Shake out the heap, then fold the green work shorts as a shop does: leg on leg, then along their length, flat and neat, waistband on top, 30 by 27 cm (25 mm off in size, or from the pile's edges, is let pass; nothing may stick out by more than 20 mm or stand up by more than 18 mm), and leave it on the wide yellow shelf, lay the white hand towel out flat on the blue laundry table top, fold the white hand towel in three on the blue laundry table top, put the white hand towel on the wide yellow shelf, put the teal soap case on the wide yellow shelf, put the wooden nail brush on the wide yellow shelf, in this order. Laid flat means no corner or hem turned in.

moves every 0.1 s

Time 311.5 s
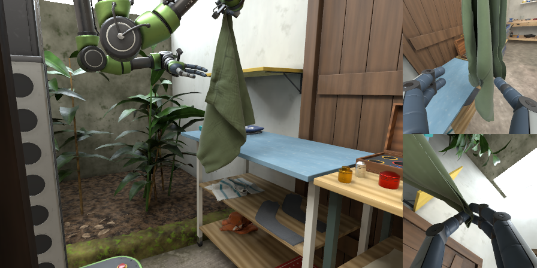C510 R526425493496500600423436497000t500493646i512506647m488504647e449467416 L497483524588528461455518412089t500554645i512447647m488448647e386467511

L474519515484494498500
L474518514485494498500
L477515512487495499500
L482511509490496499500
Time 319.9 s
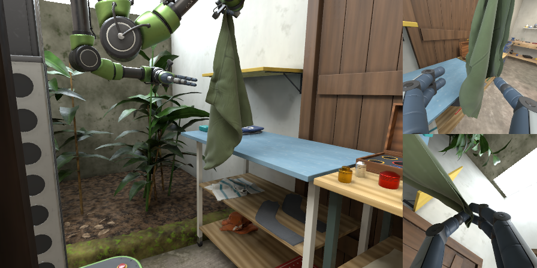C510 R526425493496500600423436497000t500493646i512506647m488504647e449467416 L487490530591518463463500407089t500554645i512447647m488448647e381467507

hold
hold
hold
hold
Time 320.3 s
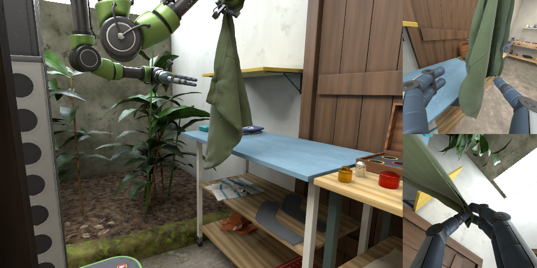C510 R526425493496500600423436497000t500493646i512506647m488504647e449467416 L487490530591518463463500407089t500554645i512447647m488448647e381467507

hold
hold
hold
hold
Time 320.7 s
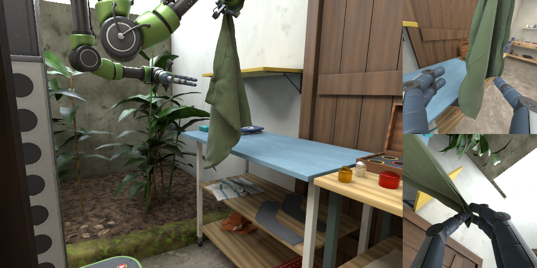C510 R526425493496500600423436497000t500493646i512506647m488504647e449467416 L487490530591518463463500407089t500554645i512447647m488448647e381467507

hold
hold
hold
hold
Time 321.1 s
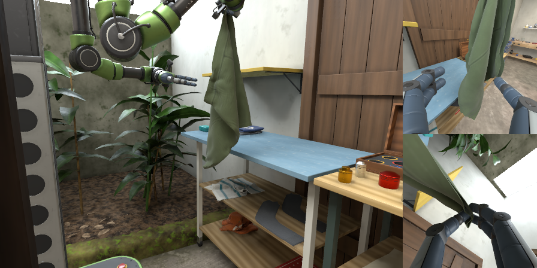C510 R526425493496500600423436497000t500493646i512506647m488504647e449467416 L487490530591518463463500407089t500554645i512447647m488448647e381467507

hold
hold
hold
hold
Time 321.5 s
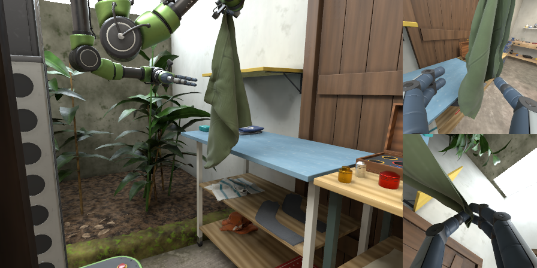C510 R526425493496500600423436497000t500493646i512506647m488504647e449467416 L487490530591518463463500407089t500554645i512447647m488448647e381467507

hold
hold
hold
hold
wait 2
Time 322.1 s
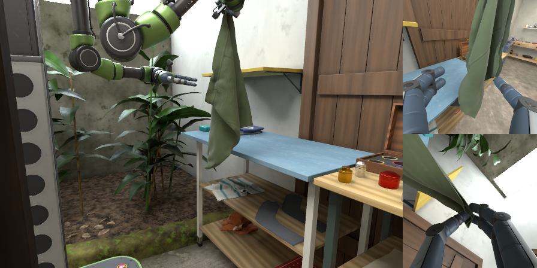C510 R526425493496500600423436497000t500493646i512506647m488504647e449467416 L487490530591518463463500407089t500554645i512447647m488448647e381467507

hold
hold
hold
hold
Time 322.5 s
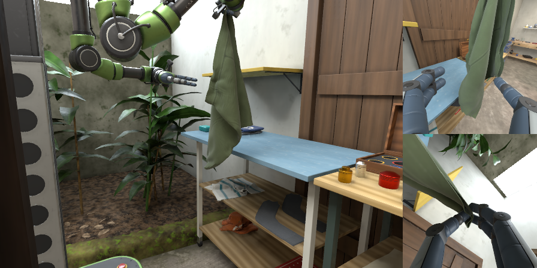C510 R526425493496500600423436497000t500493646i512506647m488504647e449467416 L487490530591518463463500407089t500554645i512447647m488448647e381467507

hold
hold
hold
hold
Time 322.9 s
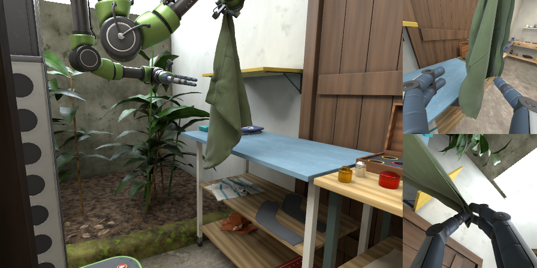C510 R526425493496500600423436497000t500493646i512506647m488504647e449467416 L487490530591518463463500407089t500554645i512447647m488448647e381467507

hold
hold
hold
hold
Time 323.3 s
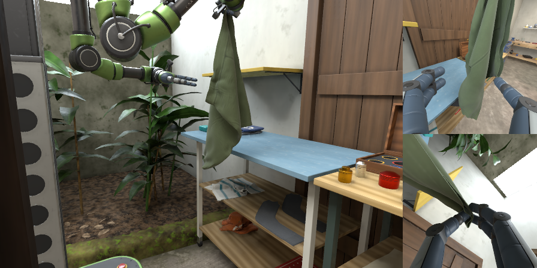C510 R526425493496500600423436497000t500493646i512506647m488504647e449467416 L487490530591518463463500407089t500554645i512447647m488448647e381467507

hold
L499502494500500501500t500497500i500502500m500502500
L498504487500499502500t500494500i500510500m500505500
L498508477501498503500
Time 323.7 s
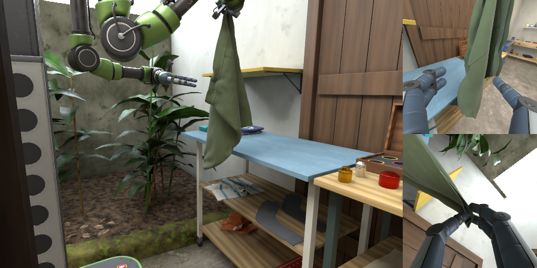C510 R526425493496500600423436497000t500493646i512506647m488504647e449467416 L487491527591519464463499407082t500550645i512452647m488450647e380467506

L499510471502497504500t500494500i500505500m500505500
L499511467502497504500t500495500i500503500m500505500
L500512466502497505500m500505500
L501512465502496505500t500495500i500504500m500503500
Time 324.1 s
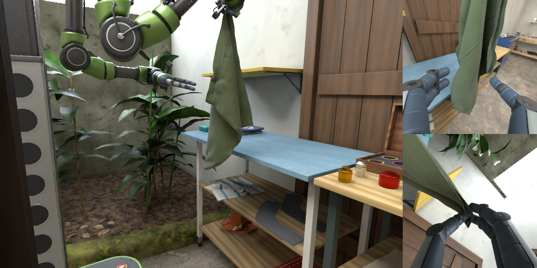C510 R526425493496500600423436497000t500493646i512506647m488504647e449467416 L488495516591525468467500406072t500545645i512456647m488456647e373467502

L502512466502496505500t500499500i500501500m500502500
L503512466502496505500
L503512467501497505500
L504512466501497505500
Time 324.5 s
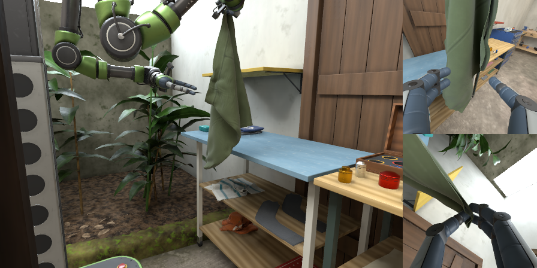C510 R526425493496500600423436497000t500493646i512506647m488504647e449467417 L489500504591532473472500404070t500544645i512457647m488457647e367466501

L505512467501496505500
L505510472502497505500
L504508479501498504500
L502505488
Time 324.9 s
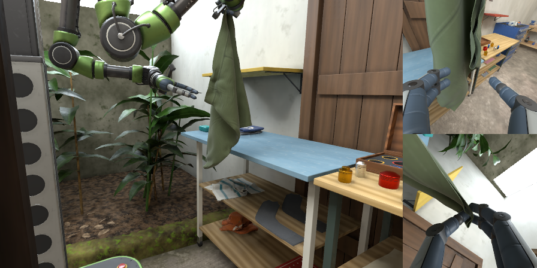C510 R526425493496500600423436497000t500493646i512506647m488504647e449467417 L491504495590537477475500403070t500544645i512457647m488457647e363465503

L500502494
L499500498500500500500
hold
hold
L501498499502500499500t500495500i500504500m500504500
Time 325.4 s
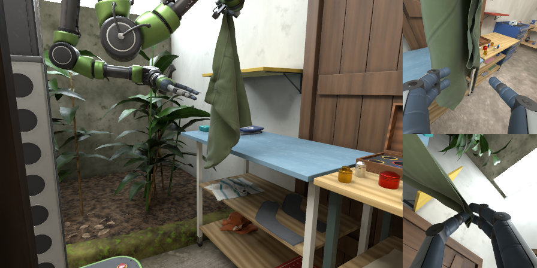C510 R526425493496500600423436497000t500493646i512506647m488504647e449467417 L491504494590537477475500403070t500544645i512457647m488457647e363465504

L504497498504501499500t500488500i500512500m500512500
L509495496506502498500t500488500m500512500
L512495495508503498500t500498500i500502500m500502500
L514495495509504498500t500489498i500508499m500508499
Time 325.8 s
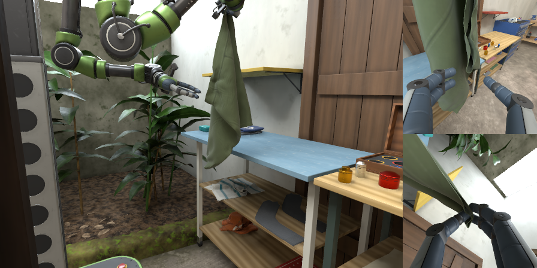C510 R526425493496500600423436497000t500493646i512506647m488504647e449467417 L495503493590537478473508404051t500534645i512466647m488466647e365466505

L514496495509504498500t500497500i500502500m500502500
L514498495509504498500t500488498i500510499m500510499
L514499494507503498500t500502501i500501500m500501500
L514500495505502499500
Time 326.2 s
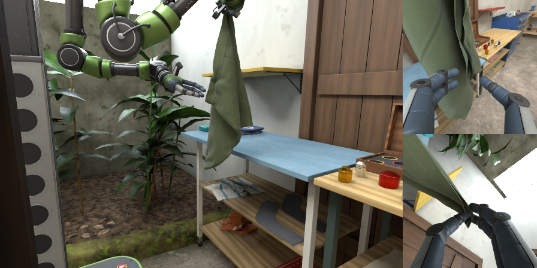C510 R526425493496500600423436497000t500493646i512506647m488504647e449467417 L500502491590537478469518407038t500527645i512472646m488472646e370467507

L515502495
L515503495
L515505495
L513505496
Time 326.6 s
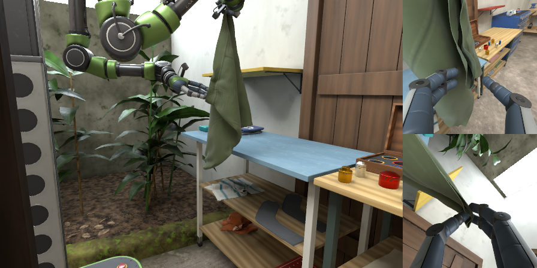C510 R526425493496500600423436497000t500493646i512506647m488504647e449467417 L506504489590538478469519407043t500531645i512471646m488470646e376467508

L509505497
L504502498
hold
hold
L499499500
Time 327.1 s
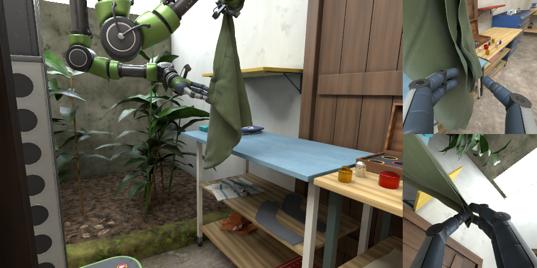C510 R526425493496500600423436497000t500493646i512506647m488504647e449467416 L508505489590538478469519407044t500531645i512471646m488470646e378467508

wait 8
Lt500498500i500502500m500502500
Lt500495500i500504500m500504500
hold
Lt500495500i500504500m500504500
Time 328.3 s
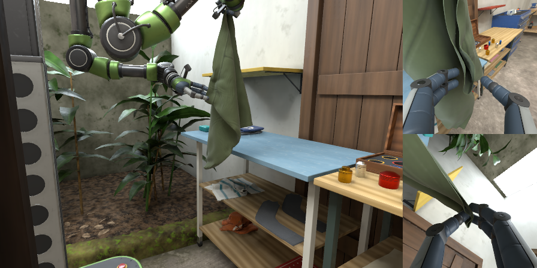C510 R526425493496500600423436497000t500493646i512506647m488504647e449467416 L508505489590538478469519407039t500528645i512473646m488472646e378467508

Lt500495500i500504500m500504500
Lt500495500i500504500m500504500
Lt500495500i500504500m500504500
Lt500495500i500504500m500504500
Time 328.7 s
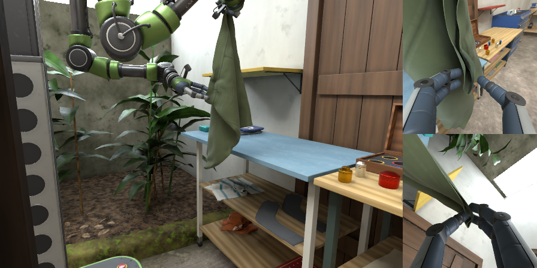C510 R526425493496500600423436497000t500493646i512506647m488504647e449467416 L508505489590538478469519407027t500522645i512478646m488477646e378467508

Lt500495500i500504500m500504500
Lt500495500i500504500m500504500
Lt500495500i500504500m500504500
Lt500495500i500504500m500504500
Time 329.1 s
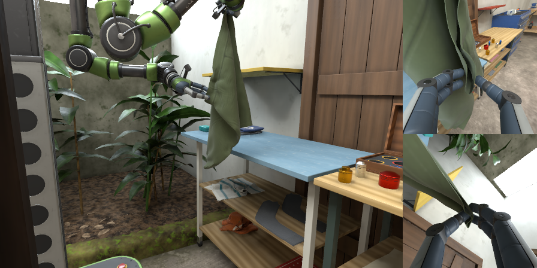C510 R526425493496500600423436497000t500493646i512506647m488504647e449467416 L508505489590538478469519407018t500517645i512481646m488481646e378467508

Lt500495500i500504500m500504500
Lt500495500i500504500m500504500
Lt500495500i500504500m500504500
Lt500495500i500504500m500504500
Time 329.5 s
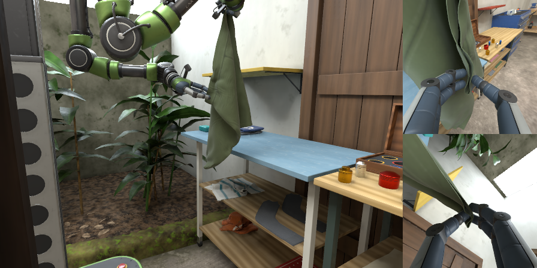C510 R526425493496500600423436497000t500493646i512506647m488504647e449467416 L508505489590538478469519407007t500510645i512486646m488486646e378467508

Lt500495500i500504500m500504500
Lt500495500i500504500m500504500
Lt500495500i500504500m500504500
Lt500494500i500505500m500505500
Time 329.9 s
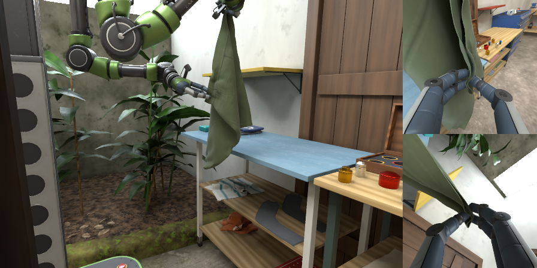C510 R526425493496500600423436497000t500493646i512506647m488504647e449467416 L508505489590538478469519407000t500506646i512489647m488489647e378467508

Li500505500m500505500
Lt500497499i500506500m500506500
Li500508499m500507499
Li500509499m500508499
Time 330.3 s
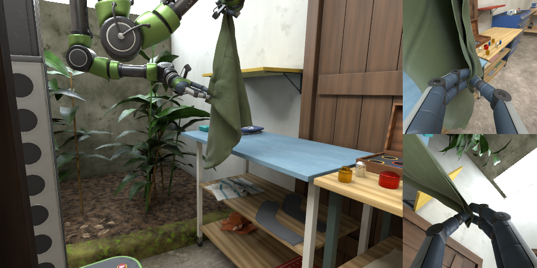C510 R526425493496500600423436497000t500493646i512506647m488504647e449467416 L508505489590538478469519407000t500507648i512491648m488491648e378467508

Li500509498m500509498
Lt500487494i500509496m500509496
Lt500477488i500516491m500516492
Lt500469481i500522487m500522487
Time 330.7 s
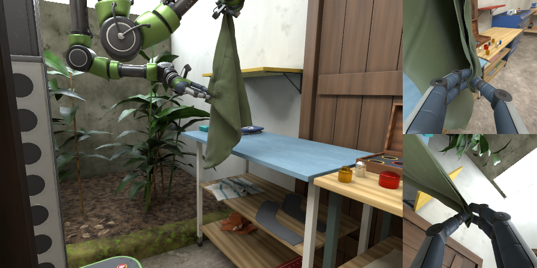C510 R526425493496500600423436497000t500493646i512506647m488504647e449467416 L508505489590538478469519407000t500508647i512494648m488493648e378467508

Lt500469481i500523487
Li500522488
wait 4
R498501498500502502500 L496499502502500500500
R498503497499505505500 L493497505504501500500
R498507494498509509500 L489496509507501500500
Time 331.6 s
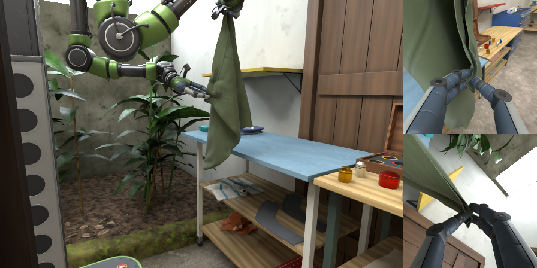C510 R526426492500500600425433500000t500493646i512506647m488504647e448467416 L507504490590538478468522408000t500507647i512494648m488493648e378467508

R498509493498511511500 L487494513510501500500
R498512492498513513500 L485493515511501500500
R497513491497513514500 L485492517512501501500
R498515491497513514500 L485492518512501501500
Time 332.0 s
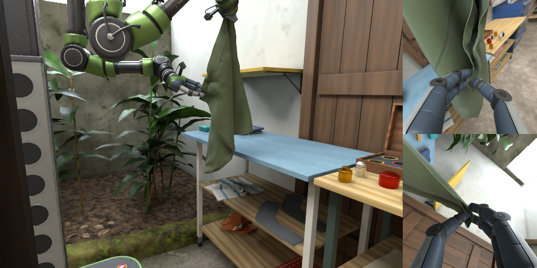C510 R526430489515505599438423513000t500493646i512506647m488504647e443467415 L502502496589542482467534412000t500507647i512494648m488493648e373467507

R498516491497513514500 L486491519512501501500
R498517492497513513500 L486491519512501500500
R497518492497513513500 L486491520512501500500
R496518491497513513500 L485490520512501501500
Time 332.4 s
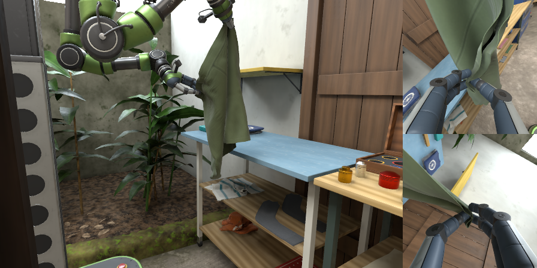C510 R526436487527511596452415523000t500493646i512506647m488504647e438467413 L498500502589544486465544417000t500507647i512494648m488493648e370466506

R496519491497513514500 L486489521512501501500
R496519492497513514500 L485489522512501501500
R496520492498514513500 L486490522513501501500
R496521492498514513500 L486489523514501502500
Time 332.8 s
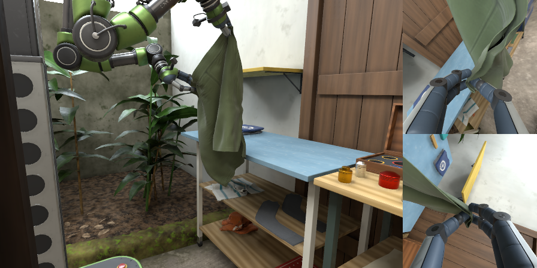C510 R526445483541520589474409533000t500493646i512506647m488504647e434467411 L493496511588547493463557427000t500506647i512494648m488493648e367466504

R496521492498514512500 L487488523516500503500
R496522492499514512500 L487488523517500504500
R495523492499515512500 L488487524518499504500
R495525492499515512500 L488487525518499505500
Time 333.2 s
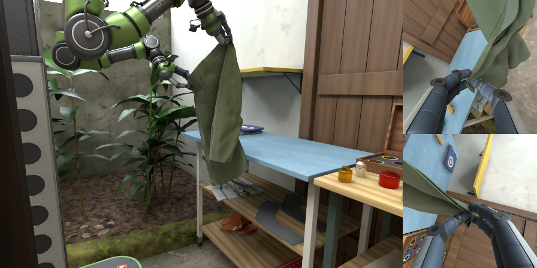C510 R525453480553529580494407537000t500493646i512506647m488504647e430467409 L488492519586551503460569440000t500506647i512494648m488493648e366466504

R494526492499515512500 L488486526518499504500
R494528492499515512500 L488485527518499504500
R494529492499515513500 L489485528518499504500
R494529492498514513500 L489485529518499504500
